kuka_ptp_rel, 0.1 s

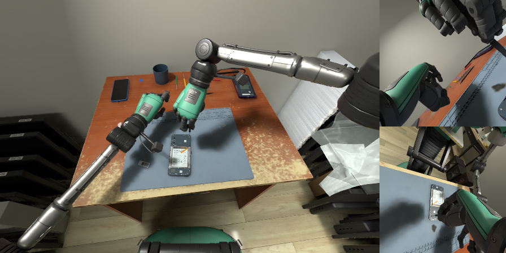R joints 93 22 -95 77 120 -83 -104, 462 -5 850, 10 6 -99, -89 46 -7, 0, tips 13 38 125, 21 48 122, 4 54 123, -9 33 67, -19 34 62. L joints 13 29 -27 104 -3 -8 23, 582 95 824, 73 -26 -63, -52 38 -76, 10, tips 17 -29 107, 18 -65 108, 6 -43 74, -10 -40 66, -21 -40 60. Torso joints 217. Base. Head 0 44. Camera 148 0 1258, 60 0 -80, 0 -100 0

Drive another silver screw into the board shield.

R: GRIP(0.4)
L: GRIP(10.3)
